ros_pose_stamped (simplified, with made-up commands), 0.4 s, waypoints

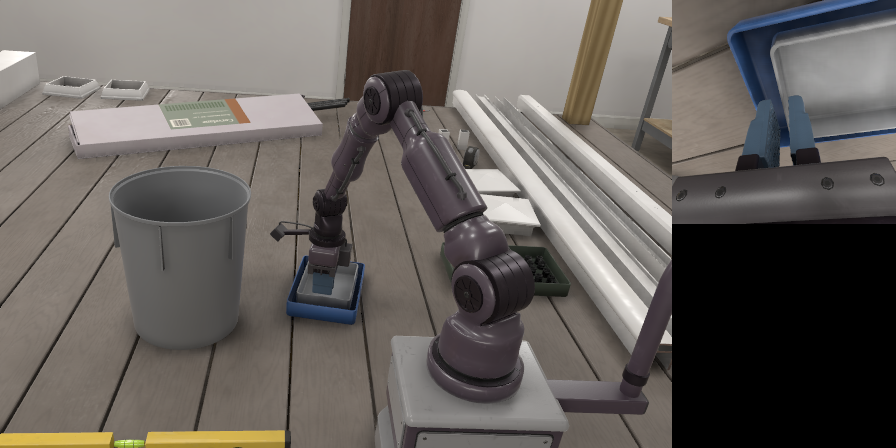R 370 193 67, 0 0 -100, 98 -18 0, 13. Camera -650 254 723, 89 -7 -45, -4 -100 8
pose: {position: {x: 0.3701, y: 0.1932, z: 0.0669}, orientation: {x: 0.769, y: 0.639, z: 0.002, w: 0.001}}
gripper: {position: 0.0125}

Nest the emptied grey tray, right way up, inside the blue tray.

pose: {position: {x: 0.3699, y: 0.1931, z: 0.0759}, orientation: {x: 0.769, y: 0.639, z: 0.001, w: 0.001}}
